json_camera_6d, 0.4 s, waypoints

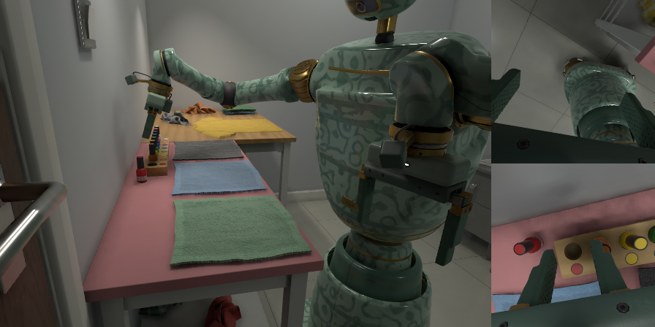R -294 -92 900, -34 91 23, -22 -31 93, 38. L 217 97 426, -1 95 32, -53 -28 80, 110. Base. Camera 1132, 2 -95 -32
{"right": {"position": [-0.294, -0.092, 0.900], "rotation": [-0.915, -0.267, -0.304, -0.217, -0.310, 0.926], "gripper": 0.038}, "left": {"position": [0.217, 0.097, 0.426], "rotation": [-0.850, 0.160, -0.502, -0.526, -0.279, 0.803], "gripper": 0.110}, "base": [0.000, 0.000, 0.000]}

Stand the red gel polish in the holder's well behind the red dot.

{"right": {"position": [-0.291, -0.057, 0.834], "rotation": [-0.911, -0.277, -0.306, -0.217, -0.308, 0.926], "gripper": 0.038}, "left": {"position": [0.217, 0.097, 0.425], "rotation": [-0.850, 0.160, -0.501, -0.526, -0.280, 0.803], "gripper": 0.110}, "base": [0.000, 0.000, 0.000]}
